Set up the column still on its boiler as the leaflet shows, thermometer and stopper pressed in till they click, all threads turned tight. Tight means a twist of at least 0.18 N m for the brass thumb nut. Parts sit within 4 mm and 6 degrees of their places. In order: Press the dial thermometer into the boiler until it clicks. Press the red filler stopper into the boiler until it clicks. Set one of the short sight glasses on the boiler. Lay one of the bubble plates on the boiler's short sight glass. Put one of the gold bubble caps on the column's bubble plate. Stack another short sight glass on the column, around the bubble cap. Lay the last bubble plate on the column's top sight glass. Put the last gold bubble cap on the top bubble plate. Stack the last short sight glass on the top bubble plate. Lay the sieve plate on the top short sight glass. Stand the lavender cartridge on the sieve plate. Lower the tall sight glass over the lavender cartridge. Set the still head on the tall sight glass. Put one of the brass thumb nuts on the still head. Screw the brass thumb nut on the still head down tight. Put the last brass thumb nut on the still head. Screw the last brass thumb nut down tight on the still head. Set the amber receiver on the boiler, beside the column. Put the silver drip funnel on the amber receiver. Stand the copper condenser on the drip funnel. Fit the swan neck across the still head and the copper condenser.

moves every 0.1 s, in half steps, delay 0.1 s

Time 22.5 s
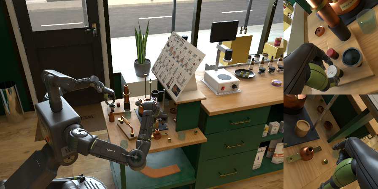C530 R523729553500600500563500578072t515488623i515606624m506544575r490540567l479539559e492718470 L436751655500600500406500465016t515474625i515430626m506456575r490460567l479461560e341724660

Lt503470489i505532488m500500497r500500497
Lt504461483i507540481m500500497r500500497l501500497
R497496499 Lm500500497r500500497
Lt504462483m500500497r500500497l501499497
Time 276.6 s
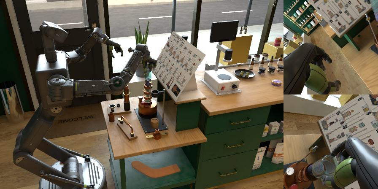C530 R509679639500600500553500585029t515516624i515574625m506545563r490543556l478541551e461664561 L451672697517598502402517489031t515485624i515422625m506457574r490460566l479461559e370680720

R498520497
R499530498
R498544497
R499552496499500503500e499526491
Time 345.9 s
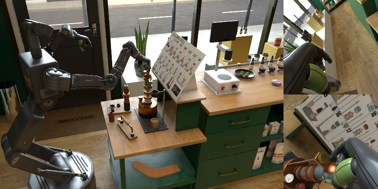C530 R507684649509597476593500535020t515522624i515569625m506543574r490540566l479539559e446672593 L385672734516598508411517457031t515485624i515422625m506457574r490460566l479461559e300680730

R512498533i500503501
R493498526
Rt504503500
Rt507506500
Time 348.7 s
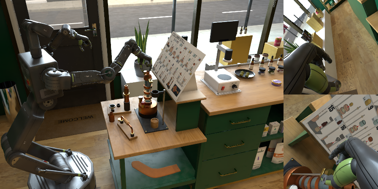C530 R505685660509597476593500536021t517522625i515572626m506544574r490540566l479539559e443669601 L385672735516599507411517457031t515485624i515422625m506457574r490460566l479461559e301680730

R456498462t499501500e513534461
R482496457t498497500
R503498460
R504500459t498498500
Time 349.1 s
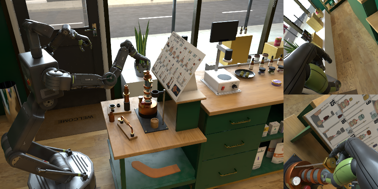C530 R501684653510597477593499536024t516522624i516579626m506544574r490540566l479539559e446674594 L385672735516598507411517457031t515485624i515422625m506457574r490460566l479461559e301680730

R504500462t499499500i499492499
R510498472i500489498
R525498491i501490498
R545498514i500497500
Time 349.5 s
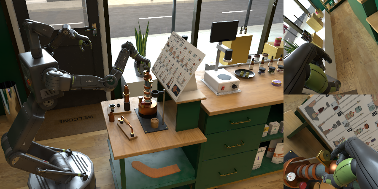C530 R504684648509597476593500536020t515521624i515570624m506544574r490540566l479539559e447674591 L385671734516598508411517457031t515485624i515422625m506457574r490460566l479461559e301680730

R543500529i500502501
R515498533
R495496532
R492494536
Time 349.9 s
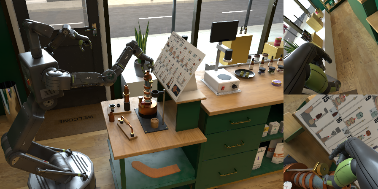C530 R509685654509597475594501535027t510516624i515572625m506544574r490540566l479539559e445669598 L385672735516599507411517457031t515485624i515422625m506457574r490460566l479461559e301680730

R493494533t506507500
R484496527t508512500
R472498509t507515499
R455500482
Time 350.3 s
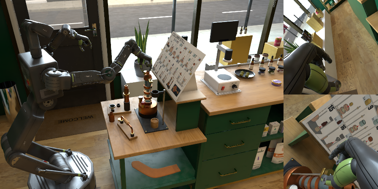C530 R505685660509597476593500536020t517522624i515572625m506544574r490540566l479539559e443669601 L385672735516599507411517457031t515485624i515422625m506457574r490460566l479461559e301680730

R456498462t499500500
R482496457t498497500
R503498460
R506500458t499498500
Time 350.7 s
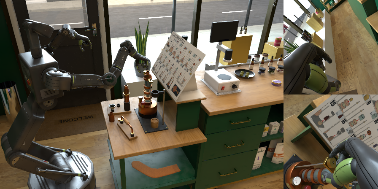C530 R500684654510597477593499536023t516523624i516577626m506544574r490540566l479539559e445674596 L385672735516598507411517457031t515485624i515422625m506457574r490460566l479461559e301680730

R501500461i498492499
R497500473i498488499
Ri500488498
Ri501490499
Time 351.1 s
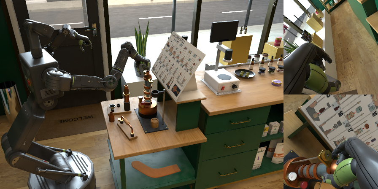C530 R501685648510597476594499535022t515521624i514573625m506543574r490540566l479539559e446676591 L385671734516598508411517457031t515485624i515422625m506457574r490460566l479461559e301680730

R497498502
R503498501i501494499
R512498497
R526498500i501496499
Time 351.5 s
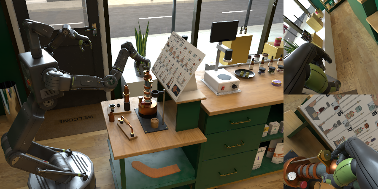C530 R502685648509597476594500535019t515521624i515568624m506543574r490540566l479539559e446676591 L385672735516599507411517457031t515485624i515422625m506457574r490460566l479461559e301680730

R545498514i501499500
R542498525i500504501
R515496531i500505501
R495496532
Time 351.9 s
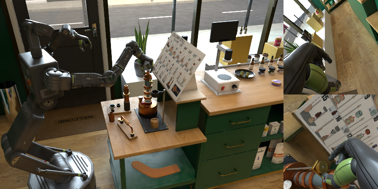C530 R509685652508597475594501535023t512519624i515570625m506544574r490540566l479539559e445670597 L385672735516598508411517457031t515485624i515422625m506457574r490460566l479461559e301680730

R493496538
R491494537t508506500
R482494531t511510500
R470498512t511515500
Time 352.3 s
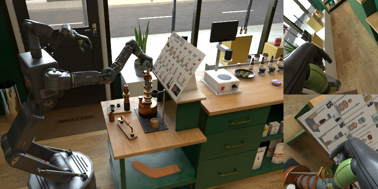C530 R507684658509597476593500536028t513515625i516572625m506544574r490540566l479539559e443668602 L385672734516598508411517457031t515485624i515422625m506457574r490460566l479461559e301680730

R454500484t507513499e509528470
R458500461t500502500e513534458
R483498456t497498500
R502498458t496496500
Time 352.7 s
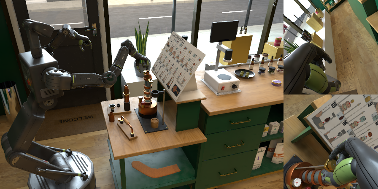C530 R500685655510597477593499536019t517524624i517574625m506544574r490540566l479539559e445674595 L385672735516598507411517457031t515485624i515422625m506457574r490460566l479461559e300680730

R505498456i498498500
R510500453t499498500
R519502456i496491499
R534500471i497487499
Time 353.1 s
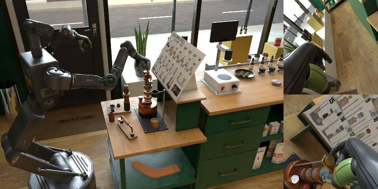C530 R502685649510597476593500536023t515521624i515576626m506544574r490540566l479539559e447675590 L385672735516599507411517457031t515485624i515422625m506457574r490460566l479461559e301680730

R546498508i500494499
R541498530i501500500
R513498539
R493496538
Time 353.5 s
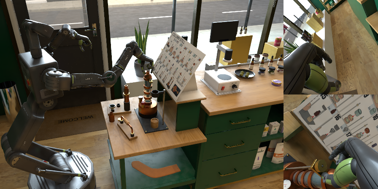C530 R509685652509597475594501535023t513519624i515571625m506544574r490540566l479539559e445669596 L385672735515599507411517457031t515485624i515422625m506457574r490460566l479461559e301680730

R492496536
R493494533t507506500
R481494529t512509500
R474494515t516512500
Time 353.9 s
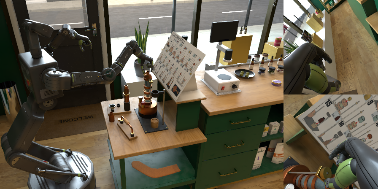C530 R508685656509597476594500535031t505512624i515572625m506544574r490540566l479539559e444668600 L385671734515598508411517457031t515485624i515422625m506457574r490460566l479461559e301680730

R477496486t517515500
R487500461501496502500t502504500i500497500
R494498466507482503500t497505499i500491498m500500498r500500498l500500499
R498496482509470503500t495497500i499500500m499500500r500500501l500500501
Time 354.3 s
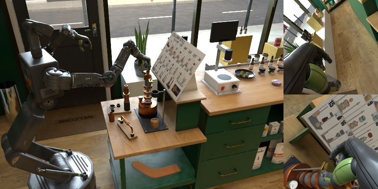C530 R504685655510597477592500539018t519524624i515570625m506544574r490540566l479539559e445672597 L385672735516599507411517457031t515485624i515422625m506457574r490460566l479461559e300680730

R500498493509466506500m500500501r500500501l500500501
R498498497509466506500i500505501m500500501r500500501l500500501
R498498497509466506500
R499498496509466506500
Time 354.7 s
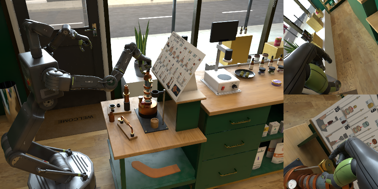C530 R504685653511599487578500563020t515522624i515571625m506544574r490540566l479539560e447676588 L385672735516598507411517457031t515485624i515422625m506457574r490460566l479461559e301680730

R501498494507466507500
R501498494507466507500
R499496496507466507500
R499498496507466510500
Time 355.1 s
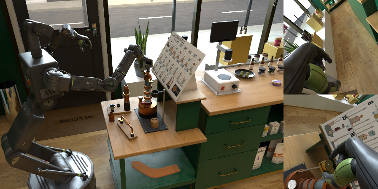C530 R505685653508600495559500581021t515522624i515572625m506544574r490540566l479539560e448676585 L385672735516598507411517457031t515485624i515422625m506457574r490460566l479461559e301680730

R499498496507466510500
R501498497505468508500
R501496497504470507500
R499498498503478505500
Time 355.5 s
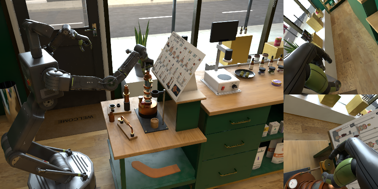C530 R505685653502600500537500593021t515522624i515572625m506544574r490540566l479539560e449672586 L385672735516598507411517457031t515485624i515422625m506457574r490460566l479461559e300680730

R499498496502488503500
hold
hold
hold
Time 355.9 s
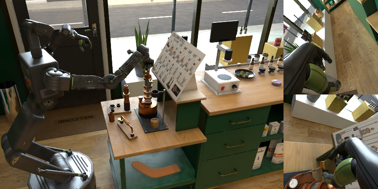C530 R505685653500600501532499595021t515522624i515572625m506544574r490540566l479539560e449671586 L385672735516598507411517457031t515485624i515422625m506457574r490460566l479461559e300680730

hold
R499498498
R498500501500502500500t500505500i500495500
hold
Ri500495500
Rt500503500i500495500
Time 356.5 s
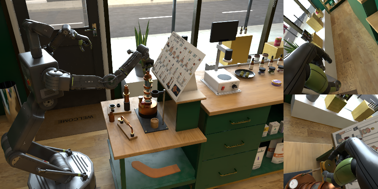C530 R505685653500600501533500594014t515526624i516567625m506543574r490540566l479539560e449671587 L385672735516598507411517457031t515485624i515422625m506457574r490460566l479461559e300680730

Rt500503500i500495500
Rt500499500i500497500
Rt501513496i502485495m500500499r500500498l500500499
Rt503529489i505471487m500500497r500500497l501500497
Rt504539482i507462479r500500497
Rm500500497r500500497l501501497
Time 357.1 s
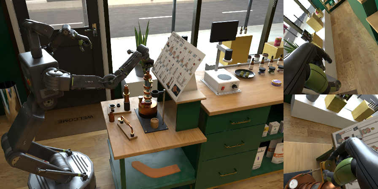C530 R505685654500600500533500594010t516528624i515563625m506544572r490540564l479539558e449671587 L385672735516599507411517457031t515485624i515422625m506457574r490460566l479461559e300680730

Rt504539482m500500497r500500497l501500497
Ri507463480m500500497r500500497
Rm500500497r500500497l500500498
hold
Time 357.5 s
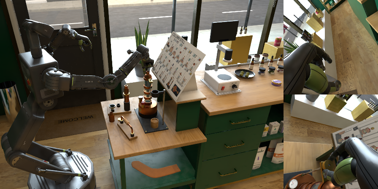C530 R505685653500600501533499594009t516529624i516563625m507544568r490540560l479540554e449672587 L385672735516598507411517457031t515485624i515422625m506457574r490460566l479461559e300680730

Rm500500497r500501497l500500498
R498496497
R497496495m500500497l500501498
hold
Rm500501498r499501499
